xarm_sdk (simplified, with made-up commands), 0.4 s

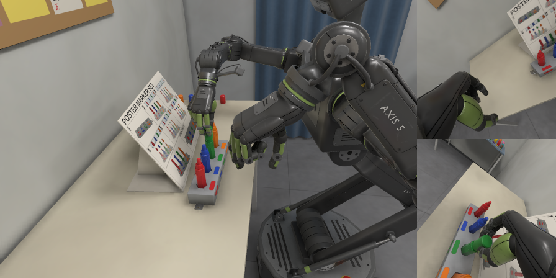R 437 50 154, 0 2 -100, 35 94 2, 19, tips 15 29 124, 24 63 125, 7 64 125, -10 43 56, -22 42 51. L 340 431 301, 0 0 -100, -100 9 0, 27, tips 15 -17 125, 15 -75 125, 6 -44 74, -10 -41 66, -21 -39 59. Base. Camera 399 817 599, 5 -85 -53, -100 0 -8
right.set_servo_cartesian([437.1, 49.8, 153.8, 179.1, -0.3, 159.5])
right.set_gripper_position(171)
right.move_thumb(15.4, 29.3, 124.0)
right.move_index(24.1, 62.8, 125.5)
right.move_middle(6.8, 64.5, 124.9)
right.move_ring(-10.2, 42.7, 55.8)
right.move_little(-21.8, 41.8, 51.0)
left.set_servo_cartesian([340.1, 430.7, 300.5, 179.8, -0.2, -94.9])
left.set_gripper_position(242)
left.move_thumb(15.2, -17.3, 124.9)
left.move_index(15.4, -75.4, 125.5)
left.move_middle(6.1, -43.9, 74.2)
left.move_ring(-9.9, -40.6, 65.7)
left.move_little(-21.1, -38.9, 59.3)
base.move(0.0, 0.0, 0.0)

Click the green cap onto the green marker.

right.set_servo_cartesian([436.0, 49.8, 132.5, 179.1, -0.3, 159.5])
right.set_gripper_position(34)
right.move_thumb(18.2, 56.3, 113.9)
right.move_index(22.1, 48.7, 120.4)
right.move_middle(5.7, 51.4, 118.8)
right.move_ring(-10.4, 43.2, 56.3)
right.move_little(-21.4, 41.6, 51.5)
left.set_servo_cartesian([339.2, 430.4, 301.0, 179.8, -0.2, -94.9])
left.move_thumb(15.3, -17.4, 124.9)
left.move_index(15.3, -76.0, 125.4)
left.move_middle(6.0, -44.0, 74.4)
left.move_ring(-10.1, -40.6, 65.4)
left.move_little(-20.8, -38.8, 59.4)
base.move(0.1, 0.0, 0.0)
